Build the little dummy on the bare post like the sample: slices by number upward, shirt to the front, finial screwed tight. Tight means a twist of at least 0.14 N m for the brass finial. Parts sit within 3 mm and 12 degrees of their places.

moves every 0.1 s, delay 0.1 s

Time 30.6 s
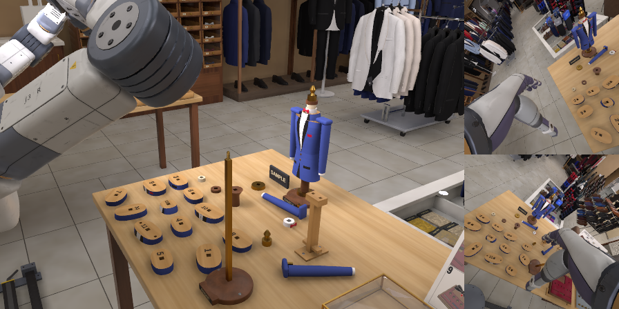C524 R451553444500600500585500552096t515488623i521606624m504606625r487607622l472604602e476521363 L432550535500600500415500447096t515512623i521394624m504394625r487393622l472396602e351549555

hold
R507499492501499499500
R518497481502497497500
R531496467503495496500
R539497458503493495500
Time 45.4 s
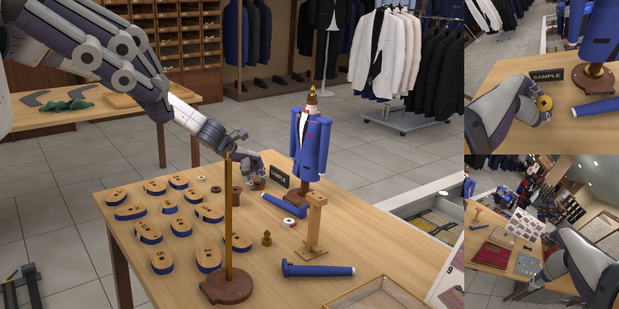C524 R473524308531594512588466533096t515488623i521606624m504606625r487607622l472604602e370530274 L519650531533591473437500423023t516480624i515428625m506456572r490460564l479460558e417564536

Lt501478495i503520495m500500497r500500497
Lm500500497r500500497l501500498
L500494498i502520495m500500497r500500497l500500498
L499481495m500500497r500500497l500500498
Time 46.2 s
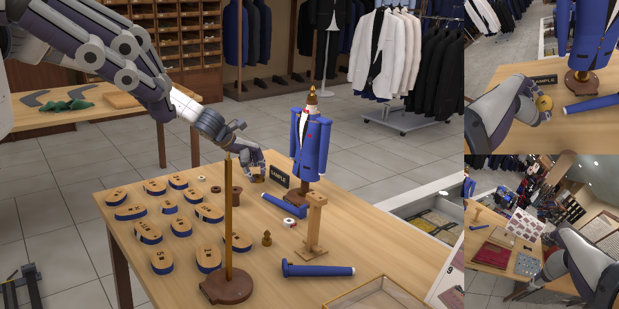C524 R473524309531594512588466533096t515488623i521606624m504606625r487607622l472604602e370530274 L517637522531591472433500426022t515479624i515427625m506456564r490460558l478459553e414558541

L492463453500508500500t501485497i502515497m500499498r500499499e498486507
L492465453500508500500t501483496i502517496m500499499l500499499e501486505
L491465453500508500500t502480495i503519495r500499499
L491464453500508500500t502478494i503521494r499499499
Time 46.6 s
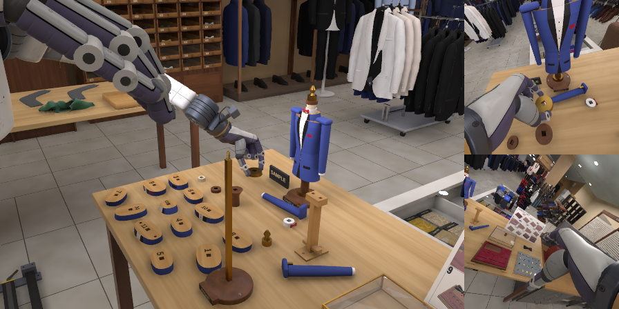C524 R474524309531594512588466533096t515488623i521606624m504606625r487607622l472604602e370530274 L514623504528591469426500433022t515479624i515428625m506455563r490459557l478458551e414553543

L491464453500508500500r499498499
L492464453500508500500
L492464453499508500500
L492464453499508500500e514491495
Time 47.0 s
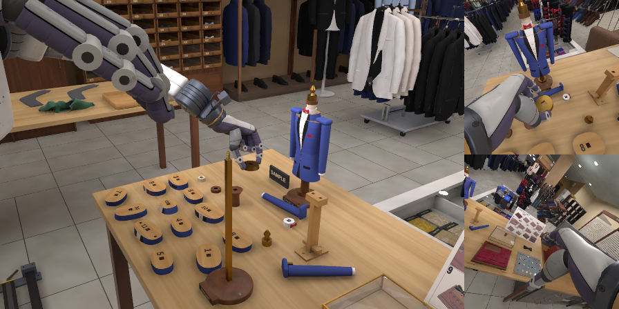C524 R473524309531594512588466533096t515488623i521606624m504606625r487607622l472604602e370530274 L510609486525591467419501441022t515478624i515428625m506455563r490457556l478458551e416551542

L491465453500508501500
L491464453500508500500
L491465453500508500500
L492465453500508500500
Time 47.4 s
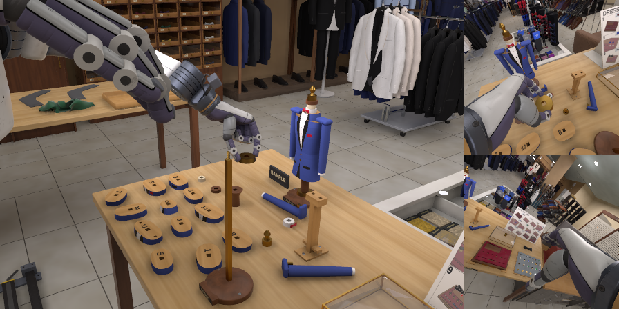C524 R473524309531594512588466533096t515488623i521606624m504606625r487607622l472604602e370530274 L507596468522591464414501449022t515478624i515428625m506455563r490457556l478458551e423549539

L492465453500508501500
L492464453500508501500e526491482
L491463452500508500500e528488479
L491464453500508500500e528488477
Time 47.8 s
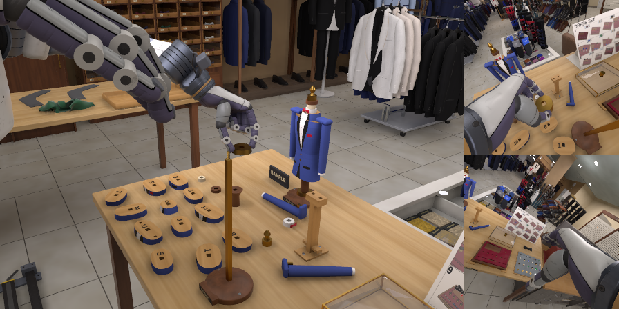C524 R474524309531594512588466533096t515488623i521606624m504606625r487607622l472604602e370530274 L503582450517591462409500459022t515478624i515428625m506455563r490457556l478458551e433546532

L491466452500508500500e528489475
L491468451500508500500e528489472
L491472451500507500500e528490468
L491476453499507500500e525491468
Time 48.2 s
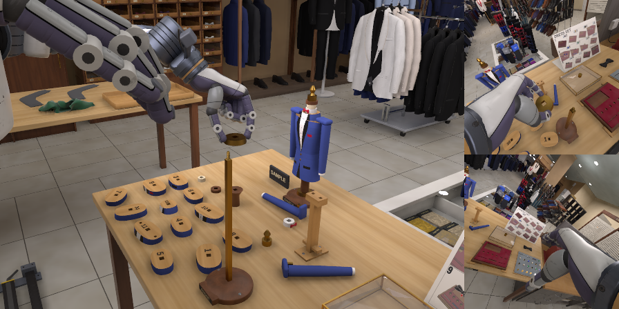C524 R473524309531594512588466533096t515488623i521606624m504606625r487607622l472604602e370530274 L500570431514591461405501468022t515478624i515428625m506455563r490457556l478458551e444542521

L493487462499506500500
L496502475
L498511488500502500500
L499509497
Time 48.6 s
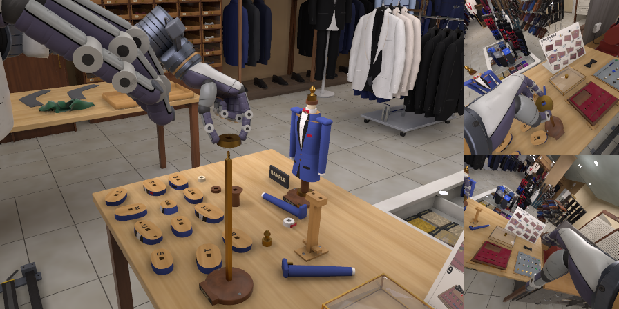C524 R473524308531594512588466533096t515488623i521606624m504606625r487607622l472604602e370530274 L498569420511591459404500473022t515478624i515428625m506455563r490457556l478458551e449542513

hold
hold
hold
L499501499500498500500
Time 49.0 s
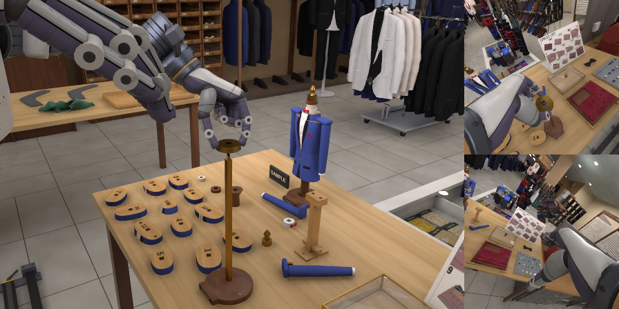C524 R473524309531594512588466533096t515488623i521606624m504606625r487607622l472604602e370530274 L497570420511591459403500474022t515478624i515428625m506455563r490457556l478458551e449543513

L499502499500497500500
L499507499
L500512500
L500515500
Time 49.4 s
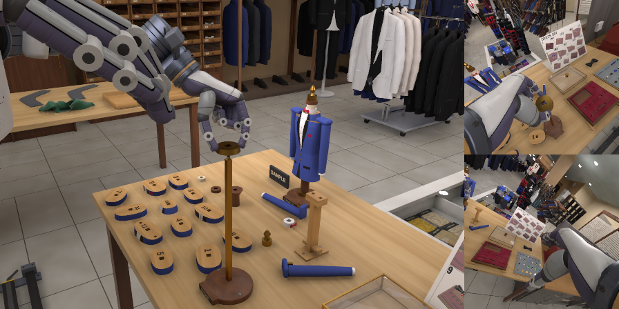C524 R473524308531594512588466533096t515488623i521606624m504606625r487607622l472604602e370530274 L497572420512591460404500471022t515478624i515428625m506455563r490457556l478458551e449544512

L500518501
L500526501
L500537500e495515500
L500548501
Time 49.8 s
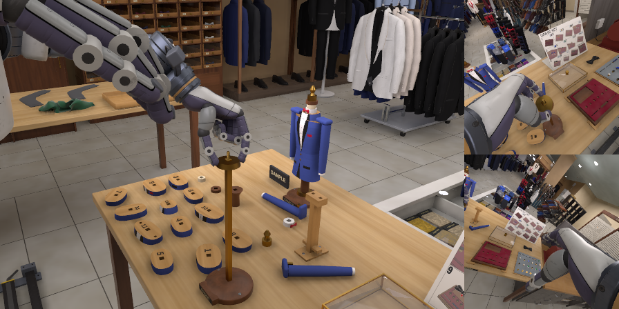C524 R473524308531594512588466533096t515488623i521606624m504606625r487607622l472604602e370530274 L497580420512591460404500471022t516478624i515428625m506455563r490457556l478458551e448547513

L500555501
L500558501t502479495
L500559500500499500500e490527497
L500559500e491524496
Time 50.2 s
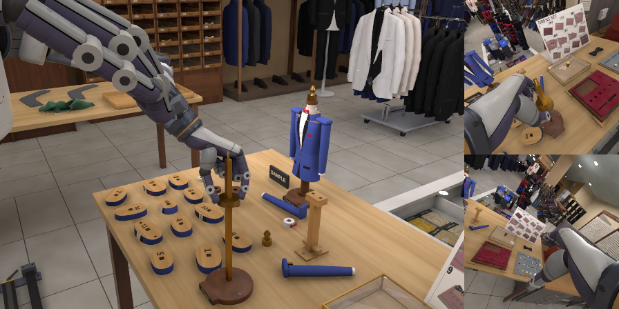C524 R473524309531594512588466533096t515488623i521606624m504606625r487607622l472604602e370530274 L497603420512591460404500471022t516479624i515428625m506455563r490457556l478458551e444559512

L500559500e490524495
L500559501e489526493
L500558501e489526492
L499556500500500500500e489526490
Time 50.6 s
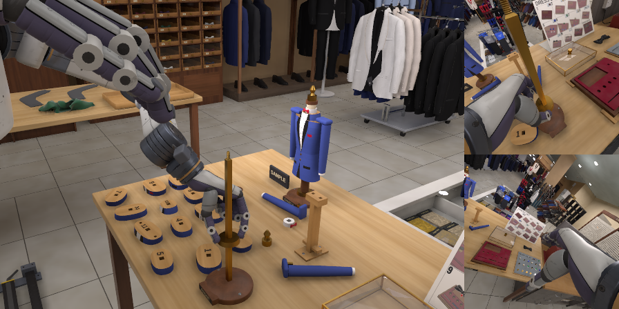C524 R473524309531594512588466533096t515488623i521606624m504606625r487607622l472604602e370530274 L497626420512591460404500471022t517479624i515428625m506455563r490457556l478458551e440569510

L500553500e490523489
L500542500e492517491
L500530501
L499516500
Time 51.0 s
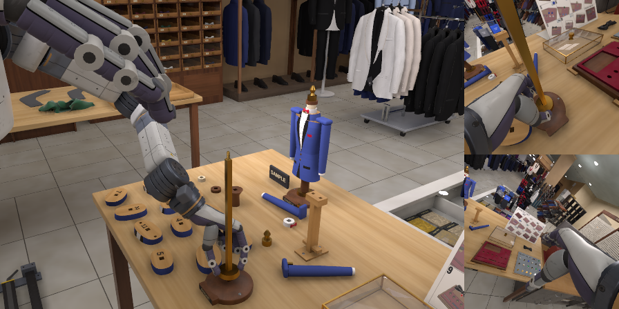C524 R474524309531594512588466533096t515488623i521606624m504606625r487607622l472604602e370530274 L497642420512591460404500471022t517479624i515428625m506455563r490457556l478458551e437575507

L500508500t500483496i502515496
L500503500t500494499i501505499
Lt500501500i500499500
Lt500503500i500497500
Lt500505500i500496500
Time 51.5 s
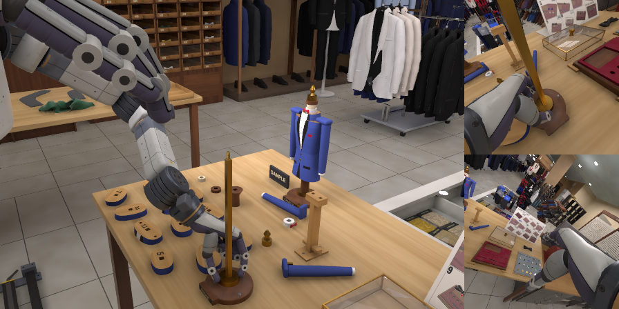C524 R473524309532594512588466533096t515488623i521606624m504606625r487607622l472604602e370530274 L497645420512591460404500471025t517480624i515426625m506455563r490457556l478458551e436577505

Lt499508500i500493500m500501505r500502504l501502502
Lt499505500i500495500m500501506r500501503l500501503
L500500500t499502500m500500506r500502507l501502506
L498495505t499500500m500500506r500500504
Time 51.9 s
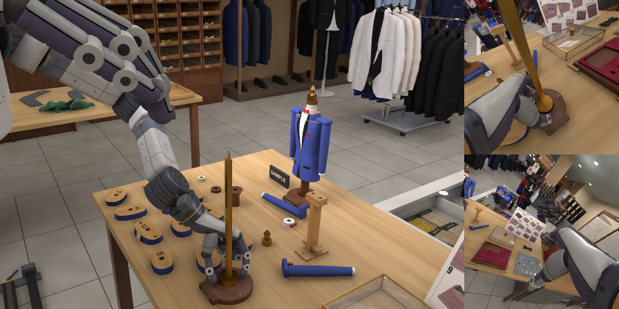C524 R473524309531594512588466533096t515488623i521606624m504606625r487607622l472604602e370530274 L497645420512591460404500471034t516487624i515420625m506456568r490458559l478460553e436577505

L496487512m500500505r500500504l500500502
L494479526t499494500i499505500m500500504r500501504l500500503
L491477539499499500500t500495500i500505500m500500502e488482538
L490481550498496500500t500495500i500505500e481480545
